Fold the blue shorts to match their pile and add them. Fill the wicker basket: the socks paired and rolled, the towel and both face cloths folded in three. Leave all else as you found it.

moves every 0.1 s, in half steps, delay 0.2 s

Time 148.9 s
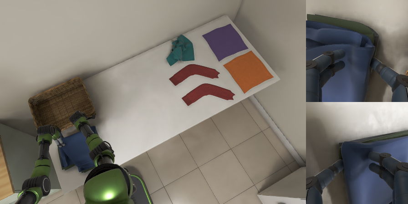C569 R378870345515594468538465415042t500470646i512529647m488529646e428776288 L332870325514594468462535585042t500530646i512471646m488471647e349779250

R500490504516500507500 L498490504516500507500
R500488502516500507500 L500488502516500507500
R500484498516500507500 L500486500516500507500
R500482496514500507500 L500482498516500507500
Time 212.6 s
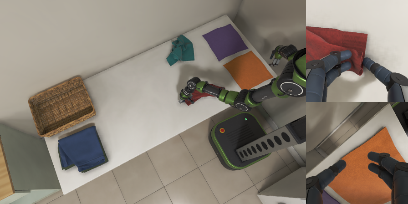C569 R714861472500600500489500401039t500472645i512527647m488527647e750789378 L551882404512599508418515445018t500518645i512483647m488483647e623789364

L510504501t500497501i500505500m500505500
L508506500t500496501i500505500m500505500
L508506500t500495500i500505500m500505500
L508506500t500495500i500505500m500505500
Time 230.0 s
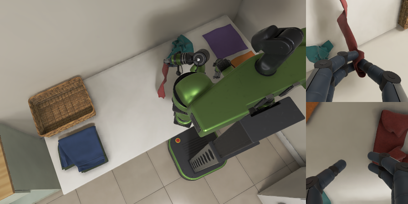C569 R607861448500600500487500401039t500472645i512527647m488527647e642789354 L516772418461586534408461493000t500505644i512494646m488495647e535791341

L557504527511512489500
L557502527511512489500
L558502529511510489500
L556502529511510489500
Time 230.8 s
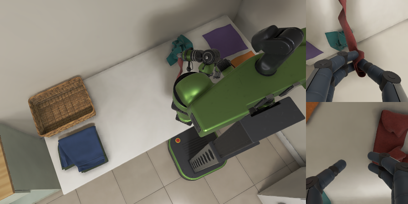C569 R607861448500600500487500401039t500472645i512527647m488527647e642789354 L537773430478584550403474502000t500505644i512494646m488495647e539790345

L557502527507508488500
L553502527507506490500
L547504523505504490500
L539502518504504492500
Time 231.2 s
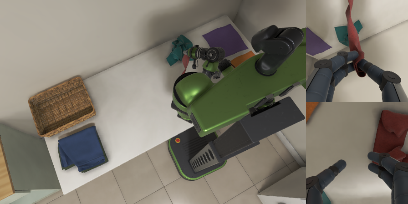C569 R607861448500600500487500401039t500472645i512527647m488527647e642789354 L548774435487583554402481506000t500505644i512494646m488495647e542789348

L533502516502504492500
L525500511
L520500507502502496500
L512498503
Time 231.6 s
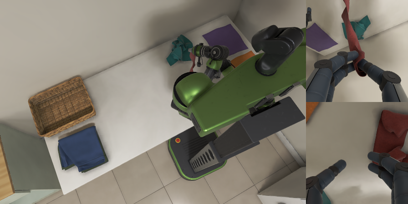C569 R607861448500600500487500401039t500472645i512527647m488527647e642789354 L555775440492582556401485508000t500505644i512494646m488495647e544788351

hold
L500498498
hold
hold
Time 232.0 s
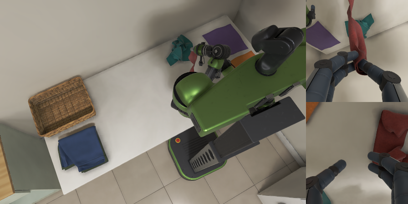C569 R607861448500600500487500401039t500472645i512527647m488527647e642789354 L558775441494582557401487508000t500505644i512494646m488495647e545788352

hold
hold
hold
hold
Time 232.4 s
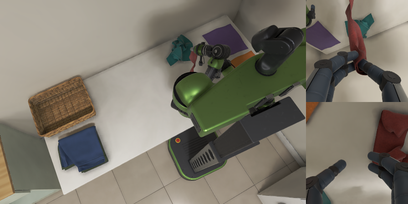C569 R607861448500600500487500401039t500472645i512527647m488527647e642789354 L558775441494582557401487508000t500505644i512494646m488495647e545788352

hold
hold
hold
hold
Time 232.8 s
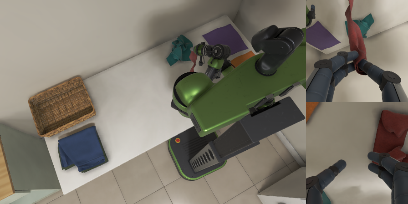C569 R607861448500600500487500401039t500472645i512527647m488527647e642789354 L558775441494582557401487508000t500505644i512494646m488495647e545788352

hold
hold
hold
hold
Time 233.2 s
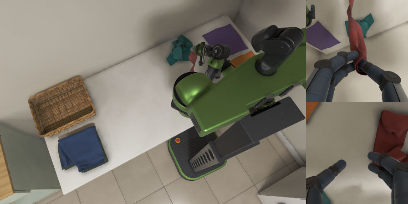C569 R607861448500600500487500401039t500472645i512527647m488527647e642789354 L558775441494582557401487508000t500505644i512494646m488495647e545788352

hold
hold
hold
hold
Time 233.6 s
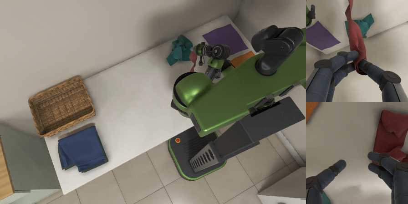C569 R607861448500600500487500401039t500472645i512527647m488527647e642789354 L558775441494582557401487508000t500505644i512494646m488495647e545788352

hold
hold
hold
hold
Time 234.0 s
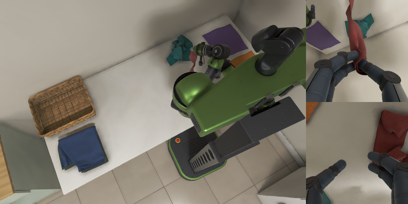C569 R607861448500600500487500401039t500472645i512527647m488527647e642789354 L558775441494582557401487508000t500505644i512494646m488495647e545788352

hold
hold
hold
hold
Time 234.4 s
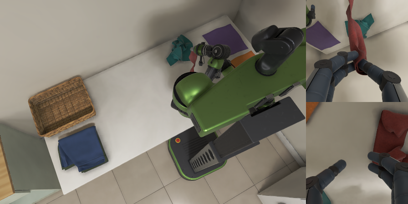C569 R607861448500600500487500401039t500472645i512527647m488527647e642789354 L558775441494582557401487508000t500505644i512494646m488495647e545788352

hold
hold
hold
hold
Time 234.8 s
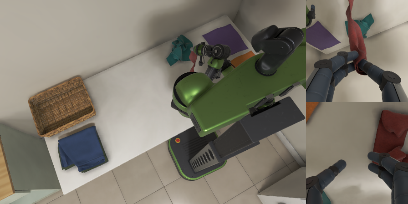C569 R607861448500600500487500401039t500472645i512527647m488527647e642789354 L558775441494582557401487508000t500505644i512494646m488495647e545788352

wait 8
L500504496500500498500
L498512496498500498500
L498520496498498496500
L498526498496498494500
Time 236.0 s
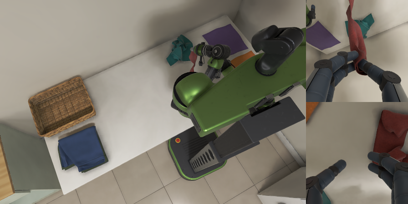C569 R607861448500600500487500401039t500472645i512527647m488527647e642789354 L558775441494582557401487508000t500505644i512494646m488495647e545788352

L498530498496496494500
L496534498494496492500
L494540496495496490500
L492544496495496490500
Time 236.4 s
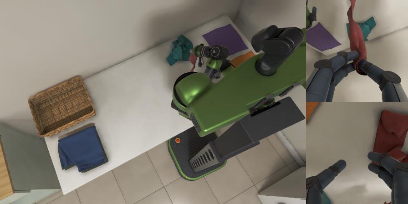C569 R607861448500600500487500401039t500472645i512527647m488527647e642789354 L558780441496583555401491507000t500505644i512494646m488495647e544788350

L492548496493496488500
L490552495491494487500
L488556493491494485500
L484556493489492485500
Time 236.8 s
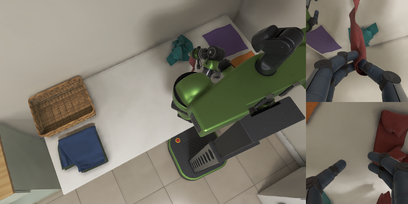C569 R607861448500600500487500401039t500472645i512527647m488527647e642789354 L557789441501586551400498505000t500505644i512494646m488495647e541789348

L480554491489492487500
L472552490488490493500
L465548486488490497500
L455546483488490499500
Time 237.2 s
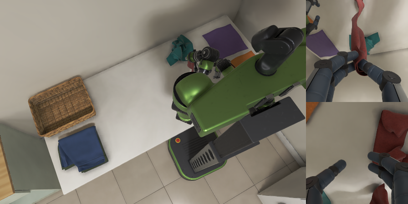C569 R607861448500600500487500401039t500472645i512527647m488527647e642789354 L554799440505589546400506500000t500505644i512494646m488495647e539790346

L447542479486490499500
L441544477486488499500
L443542477486488499500
L445544479486488499500
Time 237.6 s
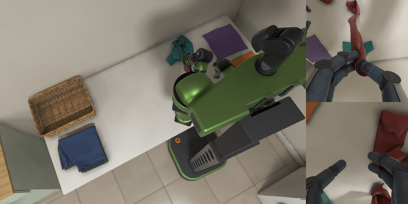C569 R607861448500600500487500401039t500472645i512527647m488527647e642789354 L546807438503592539400507493000t500505644i512494646m488495647e536790343

L449544481486488499500
L451548481484488499500
L453548481484488499500
L453548481484488499500
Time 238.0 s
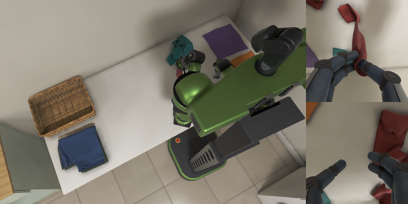C569 R607861448500600500487500401039t500472645i512527647m488527647e642789354 L536816434502595531401506485000t500505644i512494646m488495647e534791341

L453548481484488499500
L453548481484486499500
L453548481484486499500
L455548481484486499500
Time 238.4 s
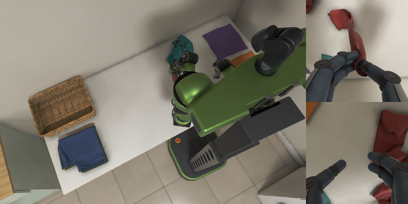C569 R607861448500600500487500401039t500472645i512527647m488527647e642789354 L527825431501598521403505477000t500505644i512494646m488495647e533791340

L455548481484486499500
L455548481482486499500
L453548479482486499500
L455548479484488499500
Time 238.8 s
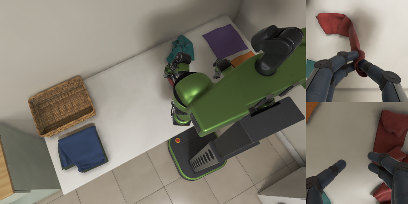C569 R607861448500600500487500401039t500472645i512527647m488527647e642789354 L519834428500599511405504468000t500505644i512494646m488495647e532791342

L455548479490490499500
L455548479
L453548477498498502500
L453548475
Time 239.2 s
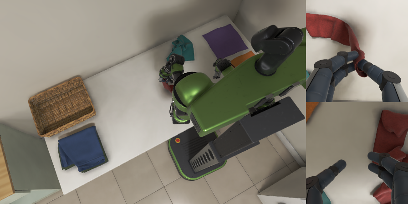C569 R607861448500600500487500401039t500472645i512527647m488527647e642789354 L511843424501600502408501461000t500505644i512494646m488495647e531790344

L453548477
L453548477500498500500
L453546477
L453546477
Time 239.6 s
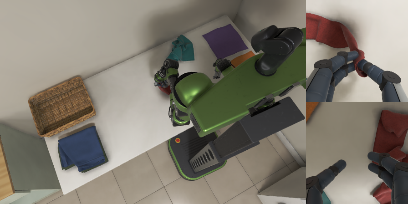C569 R607861448500600500487500401039t500472645i512527647m488527647e642789354 L503851421500600501408500461000t500505644i512494646m488495647e530791342

L453546477
L453546477498500500500
L453546477500500498500
L453544477502500494500
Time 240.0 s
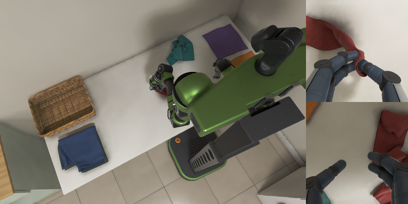C569 R607861448500600500487500401039t500472645i512527647m488527647e642789354 L494860417501600501408501460000t500505644i512494646m488495647e529791340

L455542477504500492500
L459540480507500490500
L463536482507500488500
L465532482505500490500
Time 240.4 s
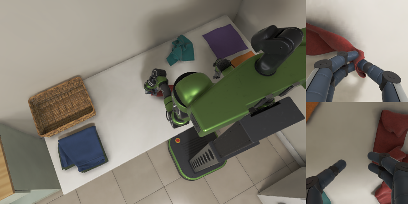C569 R607861448500600500487500401039t500472645i512527647m488527647e642789354 L486868413505600502408505460000t500505644i512494646m488495647e527791340

L469526484505500490500
L473524486504500492500
L477520489504500492500
L479518489
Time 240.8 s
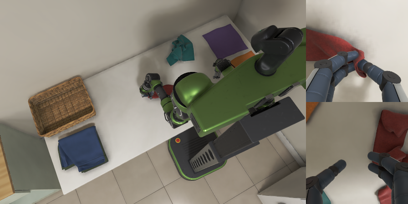C569 R607861448500600500487500401039t500472645i512527647m488527647e642789354 L480874411512599505409513461000t500505644i512494646m488495647e526791341

L484514491502500496500
L488510493502498496500
L492506496
hold
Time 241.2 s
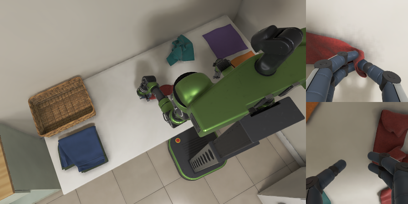C569 R607861448500600500487500401039t500472645i512527647m488527647e642789354 L476877409515599506409517461000t500505644i512494646m488495647e524790342

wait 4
L502498498
L504498500
hold
hold
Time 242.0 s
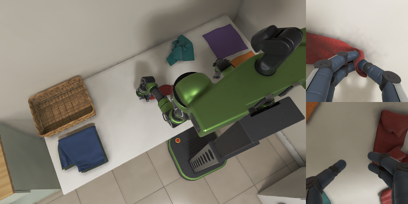C569 R607861448500600500487500401039t500472645i512527647m488527647e642789354 L476878409516598507410517460000t500505644i512494646m488495647e524790342

hold
L500498498
hold
L502496498500500502500
L504494500498500504500
L506490500498500508500
L506486502495500512500
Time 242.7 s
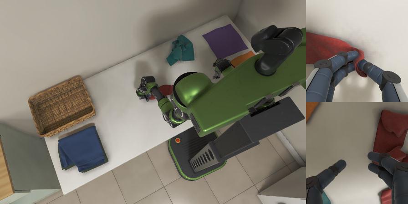C569 R607861448500600500487500401039t500472645i512527647m488527647e642789354 L476878409516598507410517460000t500505644i512494646m488495647e524790342

L510484503495500514500
L512484505493500516500
L514486505493502516500
L516490505491500516500
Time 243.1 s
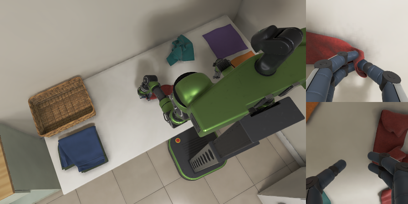C569 R607861448500600500487500401039t500472645i512527647m488527647e642789354 L477876409510599505409511460000t500505644i512494646m488495647e525791341

L518492507491500516500
L520494509493500516500
L520494509493500518500
L522494509493500518500
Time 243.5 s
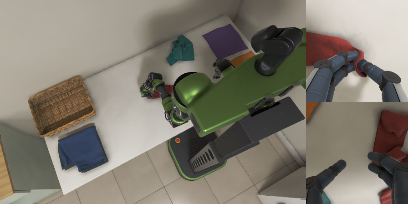C569 R607861448500600500487500401039t500472645i512527647m488527647e642789354 L479874410500600500408500460000t500505644i512494646m488495647e526790342

L523496511493500516500
L525496511493500516500
L527498512493500516500
L527500512493500516500
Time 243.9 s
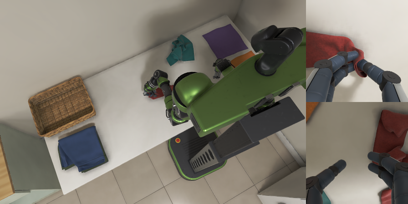C569 R607861448500600500487500401039t500472645i512527647m488527647e642789354 L482873412489599495409488460000t500505644i512494646m488495647e527790344

L529504512493500516500
L529508512493500518500
L529512512493500518500
L527516512493500516500
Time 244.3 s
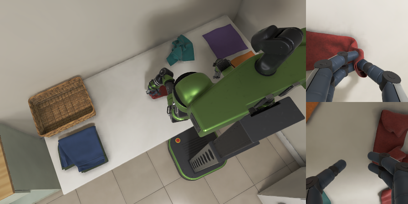C569 R607861448500600500487500401039t500472645i512527647m488527647e642789354 L487873415480597491411478461000t500505644i512494646m488495647e528790348

L526518509493500514500
L522516509495500510500
L518512507496500508500
L512508503498500506500
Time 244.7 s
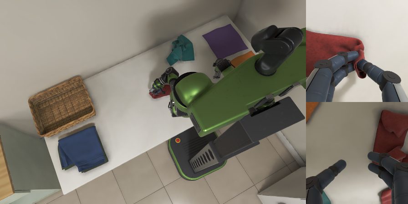C569 R607861448500600500487500401039t500472645i512527647m488527647e642789354 L492876417470594487413467463000t500505644i512494646m488495647e529788355

hold
hold
hold
hold
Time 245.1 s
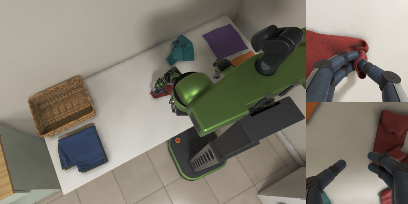C569 R607861448500600500487500401039t500472645i512527647m488527647e642789354 L494878418466593485415462463000t500505644i512494646m488495647e530786360

Lt500473482i500522488
Lt500480487i500516491m500518489
Lt500499497i500499498m500499497
Lt500517501i500484501m500483500
Lt500521502i500481501m500481500
Lt500521502i500483501m500482501
Lt500509501i500492501m500491501
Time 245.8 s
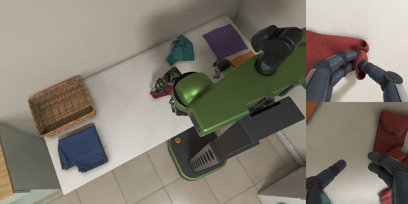C569 R607861448500600500487500401039t500472645i512527647m488527647e642789354 L494878418466593485415463463001t500508643i512490645m488491645e530786360

Lm500497500
Lt500501500
Lt500497499i500503499m500503499
Lt500499500i500501500m500500501
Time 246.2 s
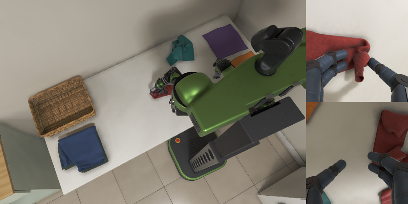C569 R607861448500600500487500401039t500472645i512527647m488527647e642789354 L494878418466593485415463463035t500527645i512474647m488475647e530786360

Lm500499500
hold
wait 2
L506494500
L512488503
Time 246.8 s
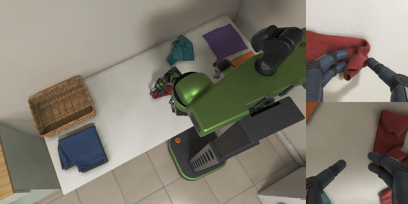C569 R607861448500600500487500401039t500472645i512527647m488527647e642789354 L494878418466593485415463463034t500526645i512475647m488475646e530786360

L516478505502500496500
L520468505502500492500
L522456501507498486500
L526448499509498480500
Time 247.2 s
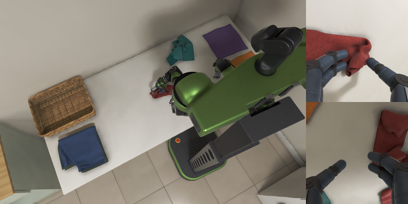C569 R607861448500600500487500401039t500472645i512527647m488527647e642789354 L496875419467593486414464463034t500526645i512475647m488475646e531787359

L534452494509494480500
L544462492507488484500
L559472487507482488500
L569476482507480490500
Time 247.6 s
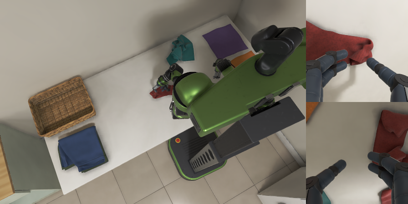C569 R607861448500600500487500401039t500472645i512527647m488527647e642789354 L502867419477597490412475459034t500526645i512475647m488475646e531789351

L577478476511482489500
L582482470517488487500
L584486465523492483500
L586488463527494481500
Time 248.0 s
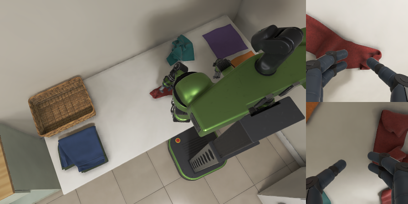C569 R607861448500600500487500401039t500472645i512527647m488527647e642789354 L514863416484599493416483449034t500526645i512475647m488475646e532790346

L586490463527492479500
L586492467525488479500
L584496471521484479500
L582500474517482479500
